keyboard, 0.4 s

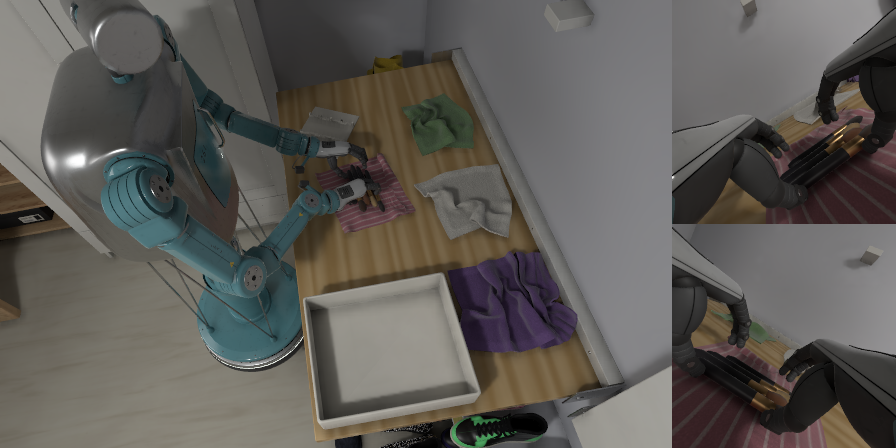R -32 1102 806, 33 87 37, 86 -44 25, 55, tips 15 11 124, 21 82 125, 4 82 125. L -60 1101 906, 47 87 -16, -88 44 -20, 54, tips 15 -12 124, 21 -81 126, 4 -81 125. Base. Camera 1915, -9 84 54, 99 11 0

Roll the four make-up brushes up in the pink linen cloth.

R> d8 w2 x1 L> d6 w2 q1
